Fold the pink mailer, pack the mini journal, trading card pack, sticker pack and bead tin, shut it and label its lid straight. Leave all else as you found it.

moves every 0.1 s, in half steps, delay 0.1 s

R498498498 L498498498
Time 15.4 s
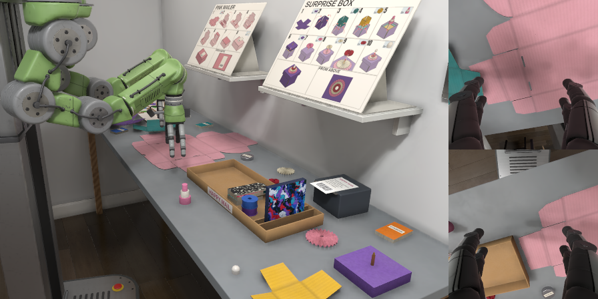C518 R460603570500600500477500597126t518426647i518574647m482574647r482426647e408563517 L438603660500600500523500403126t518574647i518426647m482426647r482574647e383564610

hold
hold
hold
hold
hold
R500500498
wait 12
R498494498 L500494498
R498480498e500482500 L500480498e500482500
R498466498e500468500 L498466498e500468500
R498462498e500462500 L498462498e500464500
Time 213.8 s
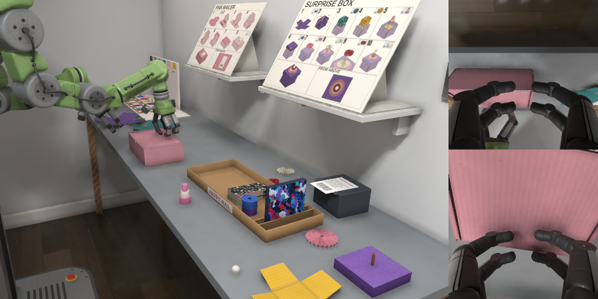C518 R446609625511599505439503579036t519477631i518529634m482522631r482478631e392560563 L397603624550583524457500590024t519520630i518480630m482480631r482520630e292573613

R509418440504486503500i500503504 L611448519542544513500
R513438410503482506500i500494502 L615446520544544515500
R509452392503480506500 L615446520544544515500
R502462387502478504500 L605448519540542513500
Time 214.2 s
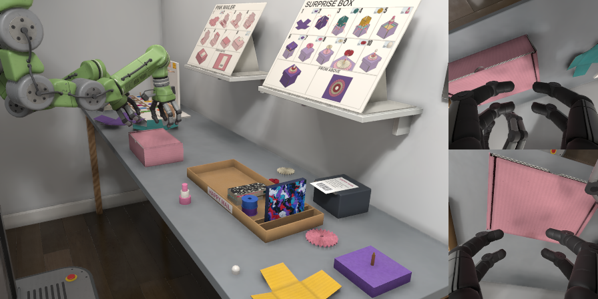C518 R448594614508599508432500573064t519462639i518542638m482538638r482462638e392556556 L418594629551580532485472595025t519521630i518479630m482479631r482521630e316576612

R494474384500478500500 L566466512525526509500
R486482383500478498500 L523486505510510503500
R480490384498478496500
R477496392497480494500
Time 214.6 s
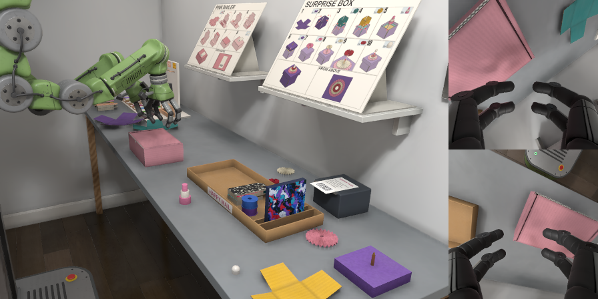C518 R448588591506599511422498562061t519462639i518539638m482538638r482462639e385555542 L433587632552578536506454589025t519521630i518479630m482479631r482521630e332573611

R486500431498488496500
R495500472
hold
hold
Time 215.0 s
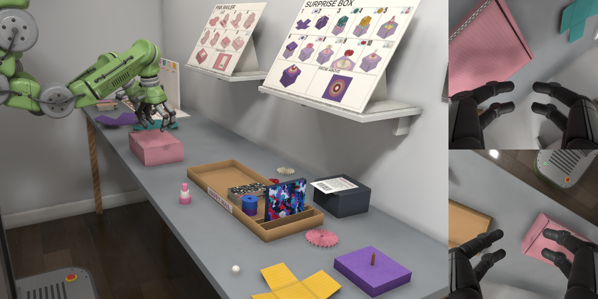C518 R445588576508599512416501554061t519462639i518539638m482538638r482462639e378556534 L432587632552577536506454589025t519521630i518479630m482479631r482521630e331574611

hold
hold
L494498497
hold
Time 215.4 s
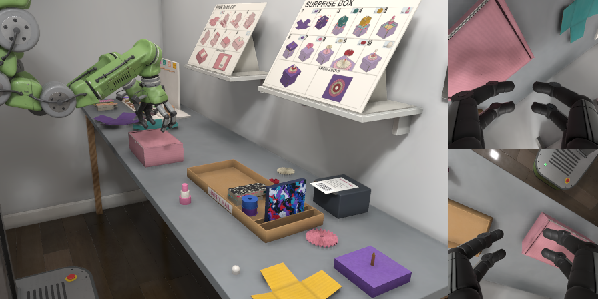C518 R445588576508599511416501555061t519462639i518539638m482538638r482462639e378555534 L433587632552577536506454589025t519521630i518479630m482479631r482521630e331574611

L498498498
hold
L498498500
hold
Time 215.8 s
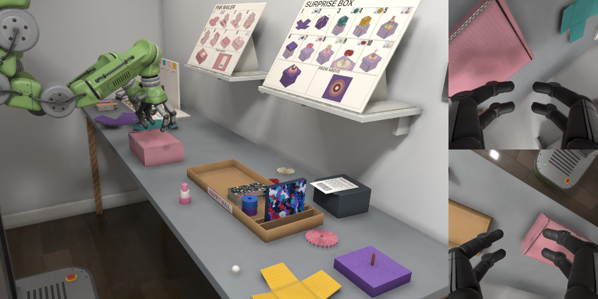C518 R445588576508599511416501555061t519462639i518539638m482538638r482462639e378555534 L432587632552577536506454589025t519521630i518479630m482479631r482521630e331574611

B501498498
B506493493
B513485485
B520476477
